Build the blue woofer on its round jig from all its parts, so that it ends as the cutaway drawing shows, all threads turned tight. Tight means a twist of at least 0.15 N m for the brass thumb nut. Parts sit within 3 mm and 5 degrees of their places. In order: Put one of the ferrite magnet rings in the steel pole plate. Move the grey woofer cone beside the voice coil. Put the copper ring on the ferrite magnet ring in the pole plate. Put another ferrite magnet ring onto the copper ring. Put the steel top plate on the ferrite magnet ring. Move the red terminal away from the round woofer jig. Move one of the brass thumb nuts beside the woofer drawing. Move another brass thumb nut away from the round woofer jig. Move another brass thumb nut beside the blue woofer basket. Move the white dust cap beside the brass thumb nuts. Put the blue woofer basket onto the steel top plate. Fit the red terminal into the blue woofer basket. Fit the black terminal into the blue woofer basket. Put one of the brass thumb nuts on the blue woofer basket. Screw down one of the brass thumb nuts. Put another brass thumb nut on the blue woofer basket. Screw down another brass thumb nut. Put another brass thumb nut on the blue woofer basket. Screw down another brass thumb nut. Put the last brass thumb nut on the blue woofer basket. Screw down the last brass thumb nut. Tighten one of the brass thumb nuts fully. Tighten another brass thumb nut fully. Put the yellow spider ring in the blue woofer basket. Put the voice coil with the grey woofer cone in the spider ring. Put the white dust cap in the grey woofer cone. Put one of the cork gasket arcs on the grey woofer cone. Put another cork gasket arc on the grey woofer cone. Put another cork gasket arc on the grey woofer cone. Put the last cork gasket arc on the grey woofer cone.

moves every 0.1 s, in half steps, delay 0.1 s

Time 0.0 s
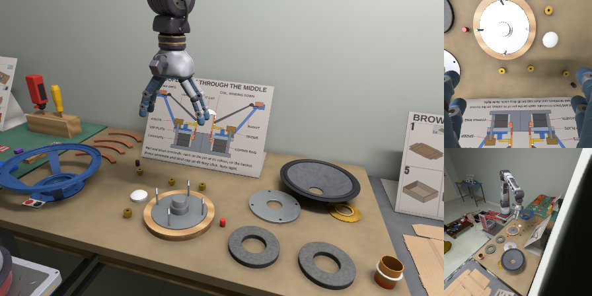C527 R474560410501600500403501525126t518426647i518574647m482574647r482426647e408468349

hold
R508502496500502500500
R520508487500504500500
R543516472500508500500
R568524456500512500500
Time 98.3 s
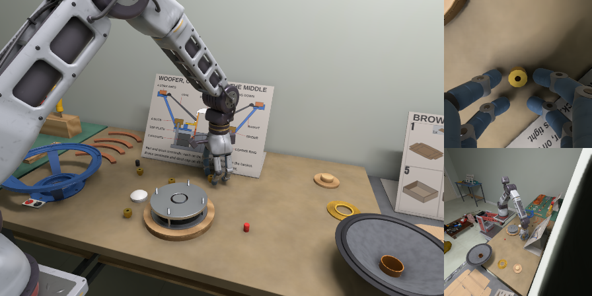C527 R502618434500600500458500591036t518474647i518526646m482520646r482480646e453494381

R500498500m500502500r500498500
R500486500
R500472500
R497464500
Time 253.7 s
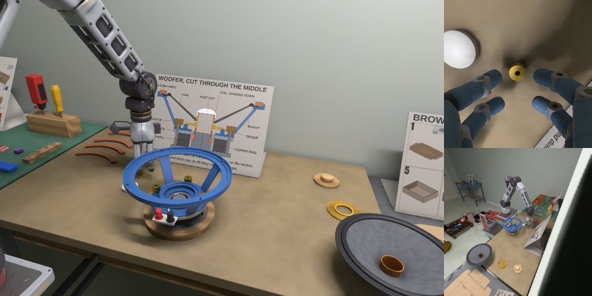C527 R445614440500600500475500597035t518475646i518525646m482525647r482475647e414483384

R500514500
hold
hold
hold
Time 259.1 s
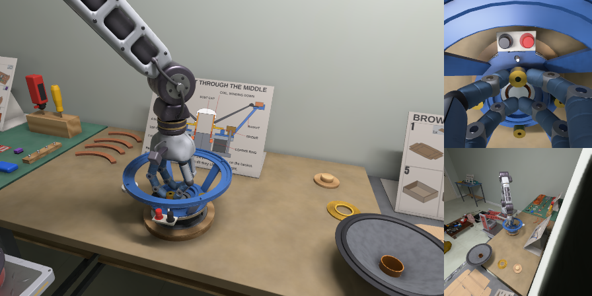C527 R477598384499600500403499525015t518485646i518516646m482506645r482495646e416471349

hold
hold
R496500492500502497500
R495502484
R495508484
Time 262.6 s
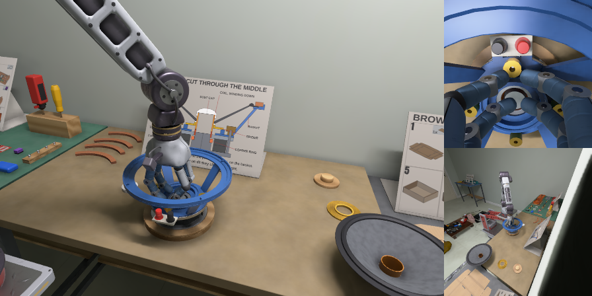C527 R475600382501600500403501525006t518486645i518508643m482507643r482494643e416471350

R519506482t501503499i500499499m500500501
R526506512t500505499i500494498m500494498r500506498
R518502536t500502499i500493498m500497499r500503499
R501504538501500498500t500497502i500498501m500506503r500493503
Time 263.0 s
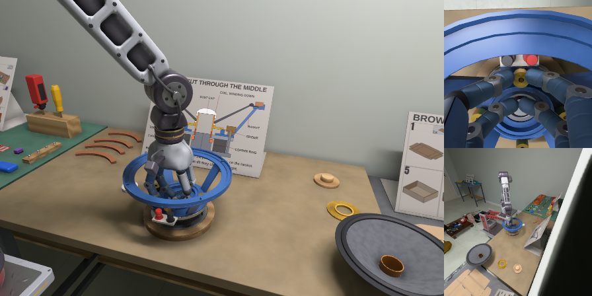C527 R476600380500600499403500525010t519490644i518516646m482507644r482494644e417471348

R484506518i500498501
R475502486
R482500464
R500504463r500499500
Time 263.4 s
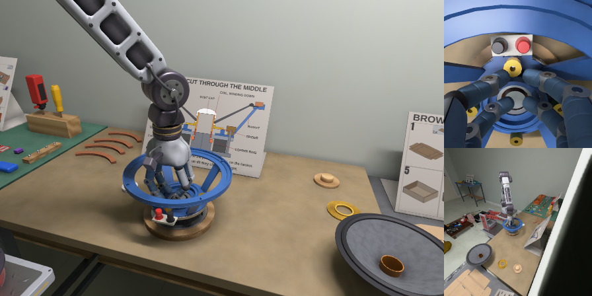C527 R475600382501600500403501525015t518482647i518514647m482513647r482487647e416471350

R519506482t501505499
R525504514
R518500536i500499499
R500500537t500499500i500494498
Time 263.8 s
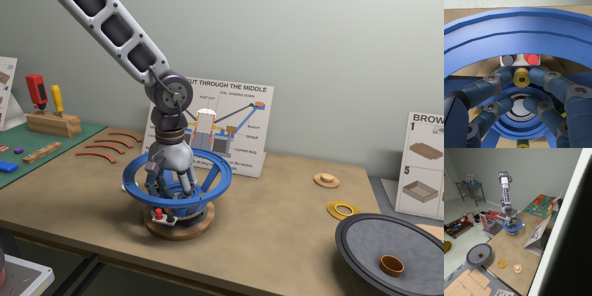C527 R477600381500600500403500526018t519487647i518521649m482513647r482486647e417471349

R481500516t500499500i500492497
R474498485i500496499
R484500465i500499500
R502502464t501504499
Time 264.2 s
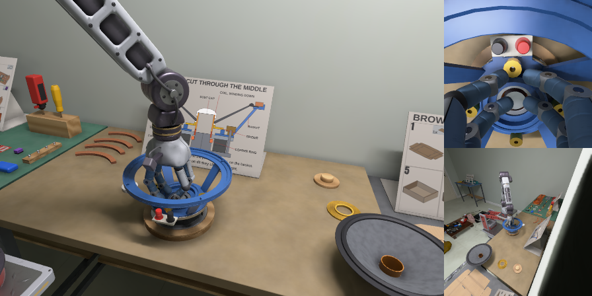C527 R475600382501600500403501525017t518481648i518513646m482513647r482486647e416471350

R519504482t501507499
R523502512t500506499
R517500538t500501500
R500502537
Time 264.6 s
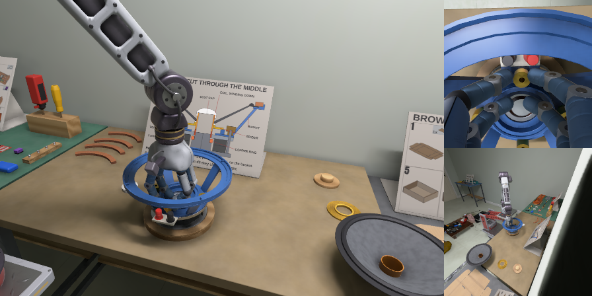C527 R477600380500600500403500526016t519488647i518520648m482513647r482486647e417471348

R482502517t500498500i500492498
R475498486i500496499
R484500465i500499500
R500502463t501504499
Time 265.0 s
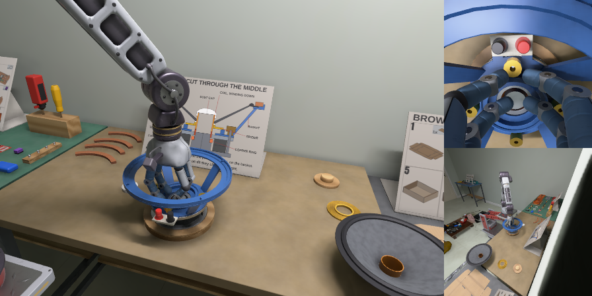C527 R475600382501600500403501525016t518481648i518513646m482513647r482486647e416471350

R519502482t501507498i500501500
R525502514t500506498i500501500
R518500536t500501500
R498502536i500494499
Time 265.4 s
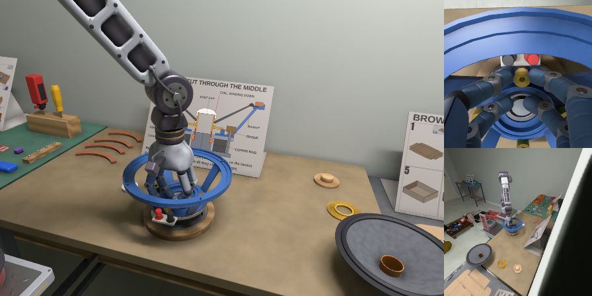C527 R477600380500600500403500526017t519487646i518521648m482513647r482486647e417471349

R481500516i500492499
R475498486t500499500i500496499
R484500465i500499500
R499502464t500504499
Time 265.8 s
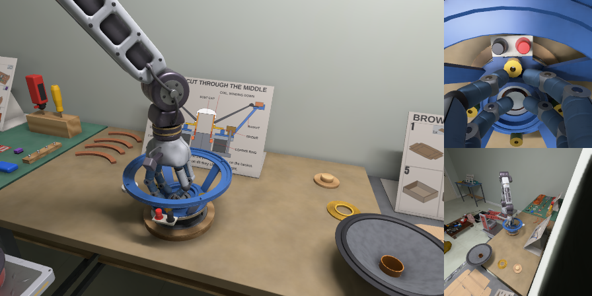C527 R475600382501600500403501525016t518481648i518513647m482513647r482486647e416471350

R518504483t501506498i500501500
R525502514t500505499
R518500536t500501500
R500502537i500494499
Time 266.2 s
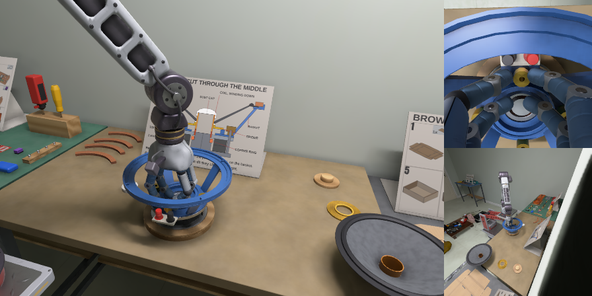C527 R477600381500600500403500526017t518487646i518520648m482513647r482486647e417471348

R481502516t500499500i500493498
R474500485t500499500
R484500465i500499500
R502502464i500501500
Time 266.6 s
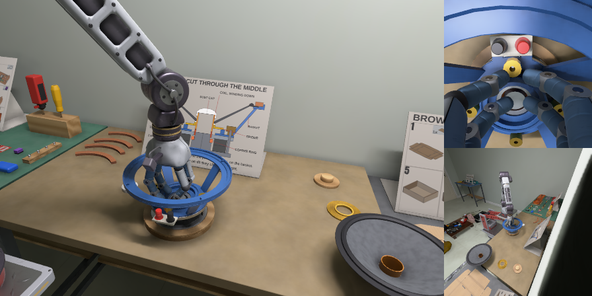C527 R475600382501600500403501525016t517482648i518513646m482513647r482486647e416471350

R517504480t501506499
R520504510t501504499
R514500531t500501500i500499500
R508500529i500495500
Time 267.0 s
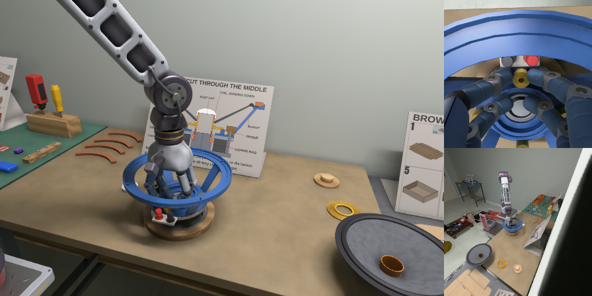C527 R476600380500600500403500526016t519487647i518519647m482513647r482486647e417471348

Rt500499500i500494499
Ri500494499
Ri500493499
R499500502i500493498
R490500507i500493498
R481502508i500493498
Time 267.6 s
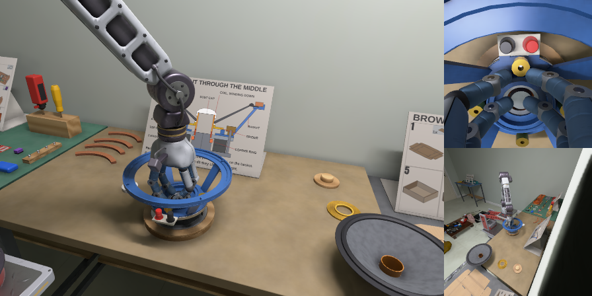C527 R477600383501600500403501526014t519486647i518516648m482513647r482486647e418472350

R480500487
R486500465i500501500
R500502463t501504499i500503501
R518506483i500504501
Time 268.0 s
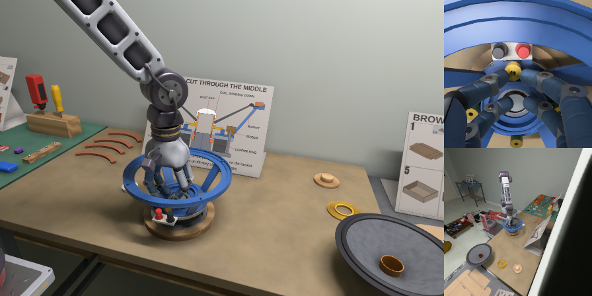C527 R474600381501600500403501525010t518484647i518510646m482513647r482486647e415470348

R525504514
R518500536
R500502537t500499500i500496499
R481504516i500494498
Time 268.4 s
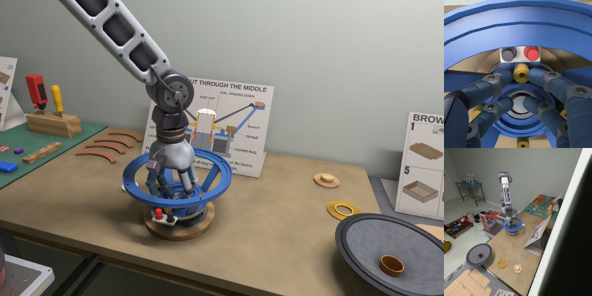C527 R477600382500600500403500525016t519487646i518519648m482513647r482486647e418472350

R475500486
R484498465i500499500
R500502463
R519504482t500504500
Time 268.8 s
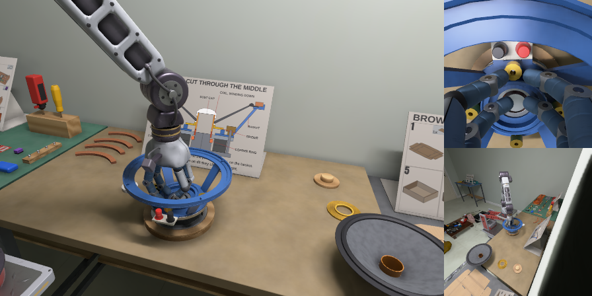C527 R474600381501600500403501525015t518483647i518514646m482513647r482486647e415470348

R525504514t500503500
R517500538t500501500
R500502537t500499500
R481500516t500499500i500493498
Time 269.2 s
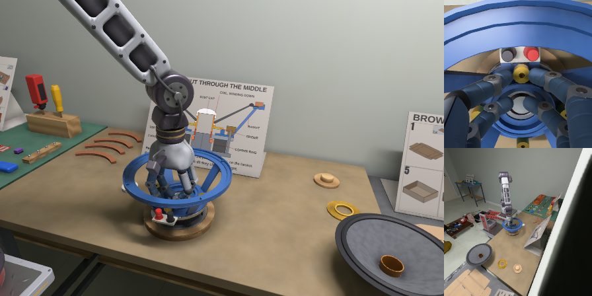C527 R477600382500600500403500525016t518487647i518520648m482513647r482486647e418472350

R474498485
R484500465i500499500
R502502464
R519504482t501503499i500501500
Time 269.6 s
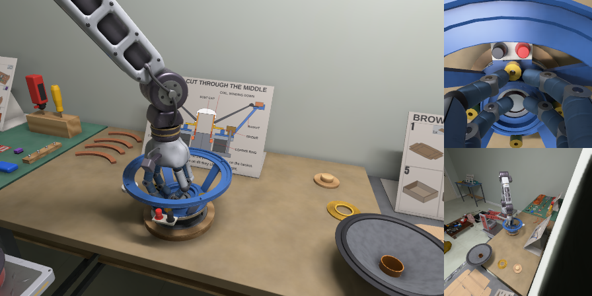C527 R474600381501600500403501525013t518484647i518513646m482513647r482486647e415470348

R525504514
R518500536
R498502536i500496499
R481504516t500499501i500495500
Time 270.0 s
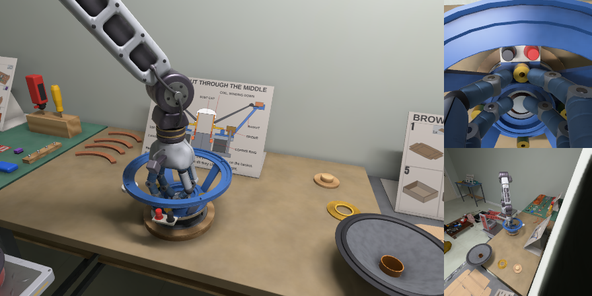C527 R477600382500600500403500525015t519487646i518518647m482513647r482486647e418472350

R475500486i500497500
R484500465i500499500
R500502463
R519506482t501502500
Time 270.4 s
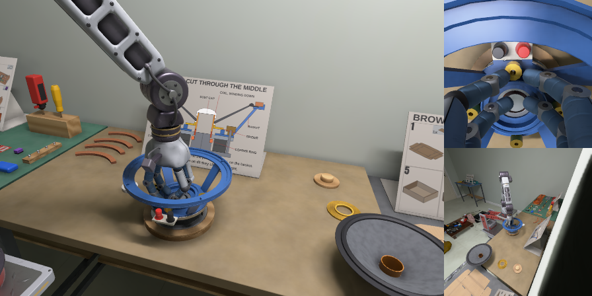C527 R474600381501600500403501525013t518485647i518513647m482513647r482486647e415470348

R525504514
R517500538
R500502537
R481504516i500495499
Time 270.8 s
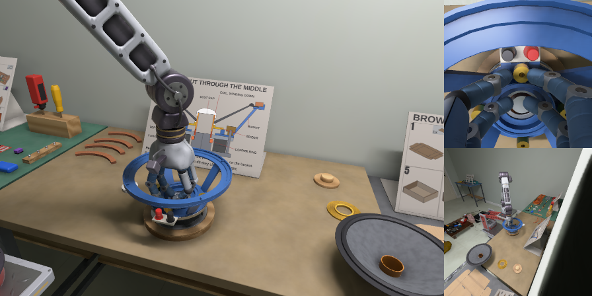C527 R477600382500600500403500525015t519486647i518518647m482513647r482486647e418472350

R474500485
R484498465i500499500
R500502463t500504498
R519504482i500501500
